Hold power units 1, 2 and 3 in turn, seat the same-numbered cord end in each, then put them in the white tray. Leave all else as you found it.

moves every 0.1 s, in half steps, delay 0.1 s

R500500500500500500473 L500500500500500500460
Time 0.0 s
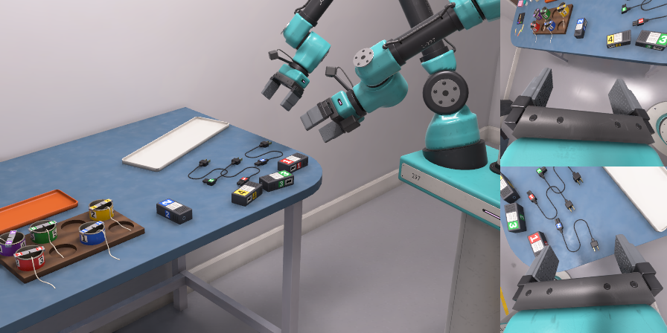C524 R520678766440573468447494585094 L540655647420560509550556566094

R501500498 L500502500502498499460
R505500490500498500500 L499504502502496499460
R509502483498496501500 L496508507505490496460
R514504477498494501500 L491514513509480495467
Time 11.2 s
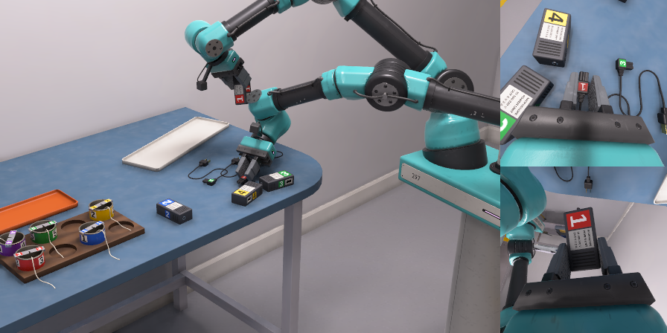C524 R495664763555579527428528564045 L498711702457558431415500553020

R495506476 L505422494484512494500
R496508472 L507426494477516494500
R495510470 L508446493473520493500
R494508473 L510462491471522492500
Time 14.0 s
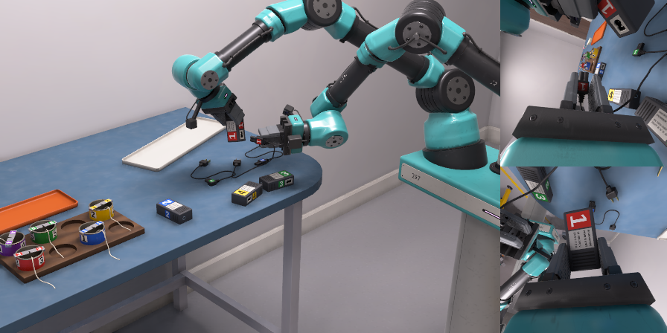C524 R490676720555579527428528564045 L509680695402503480501599513020

R504504470 L504504501471522492500
R504502472 L504502501471522492500
R506502471 L503504503471522492500
R509500472 L500508506473522493500
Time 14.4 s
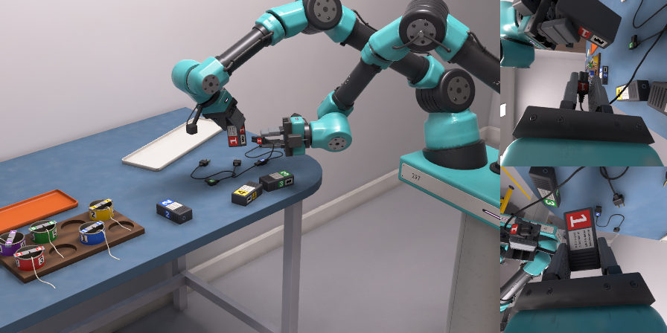C524 R491677714556578528428528564045 L510680695400506494507600493020

R511500474 L496508507473522493500
R511498480 L493508511477516494500
R509498489 L489506514486510496500
R505498494 L492506509
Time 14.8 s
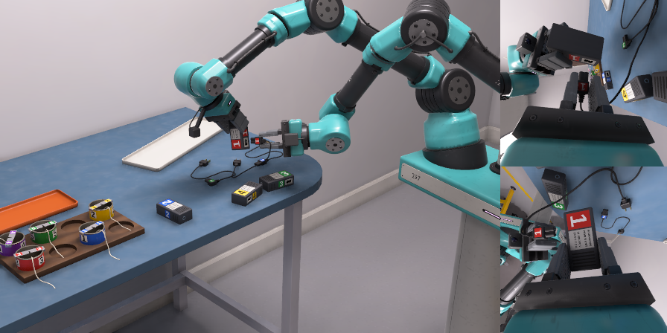C524 R493677709555578528428528564045 L509683698401512508509595471020

L497502503498502499500
R500498500
hold
hold
L499502498499500498500
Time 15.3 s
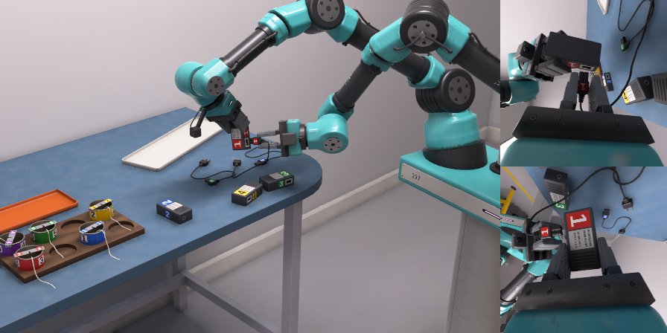C524 R494677708556578528428528564045 L508683698401513509510595469020

L498504499496502495500
L498502499496502495500
L496502501497500497500
L492506507498500499500
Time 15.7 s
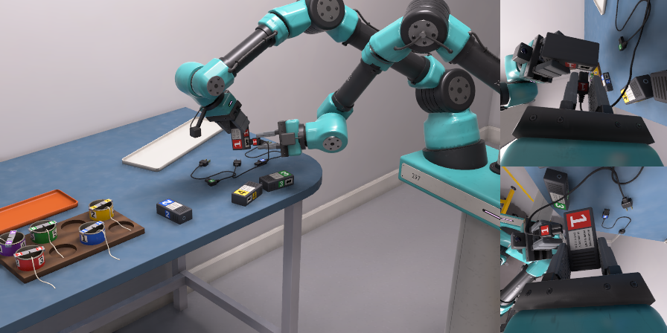C524 R494677708556578528428528564045 L508683698402516510512594467020

L487508512
L485506513
L487506512
L487508512502500501500
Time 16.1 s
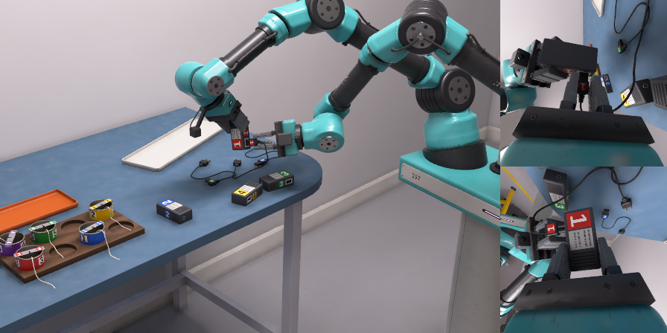C524 R494677708555579528428528564045 L506685700402517510512593466020

L485508513503502503500
L483508513503502503500
L483508513502502501500
L484508515
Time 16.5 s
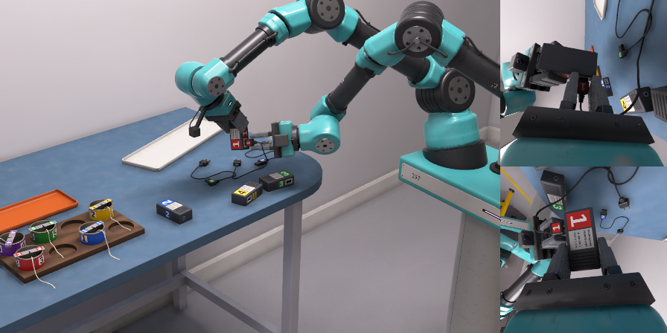C524 R493677709554579529428526564045 L504686702402514510510594467020

L485508513502502499500
L486506510
L490504507
L496500501497502497500
